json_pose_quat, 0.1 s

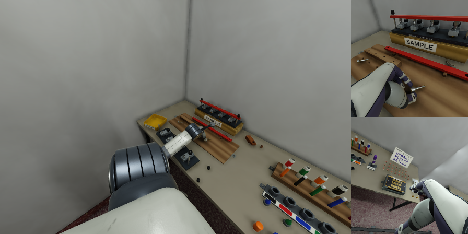R 337 -498 434, 0 0 -100, 100 0 0, 96, tips 15 -12 123, 21 106 124, 4 106 125, -13 107 122, -28 104 102. L 495 517 18, 46 -19 -87, -37 -93 1, 6, tips 15 -31 125, 16 -62 126, 6 -43 74, -10 -40 66, -21 -39 60. Base. Head 67 36. Camera 85 80 608, 32 74 -59, 92 -40 0
{"right": {"position": [0.337, -0.498, 0.434], "rotation": [0.000, -0.707, -0.707, 0.000], "gripper": 0.096, "thumb": [0.015, -0.012, 0.123], "index": [0.021, 0.106, 0.124], "middle": [0.004, 0.106, 0.125], "ring": [-0.013, 0.107, 0.122], "little": [-0.028, 0.104, 0.102]}, "left": {"position": [0.495, 0.517, 0.018], "rotation": [0.052, 0.948, -0.183, 0.254], "gripper": 0.006, "thumb": [0.015, -0.031, 0.125], "index": [0.016, -0.062, 0.126], "middle": [0.006, -0.043, 0.074], "ring": [-0.010, -0.040, 0.066], "little": [-0.021, -0.039, 0.060]}, "base": [0.000, 0.000, 0.000], "head": [1.164, 0.630]}

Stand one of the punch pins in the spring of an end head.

{"right": {"position": [0.337, -0.498, 0.433]}, "left": {"position": [0.495, 0.517, 0.014], "gripper": 0.000, "thumb": [0.015, -0.036, 0.125], "index": [0.017, -0.056, 0.126], "ring": [-0.010, -0.041, 0.066], "little": [-0.021, -0.039, 0.059]}, "head": [1.163, 0.630]}
